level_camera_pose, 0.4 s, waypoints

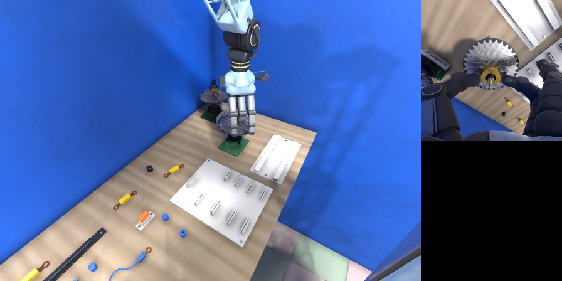R 89 448 655, 1 100 0, 13 0 -99, 39, tips 0 -33 158, 30 97 175, 0 29 160, -30 97 175. Camera 597, -1 66 75, 100 1 0
R522612414501600500513500401039t500500500i500500500m500500500r500500500

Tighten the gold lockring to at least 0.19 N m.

R522612414501600500577499436043t500499500i500526484m500503500r500525484
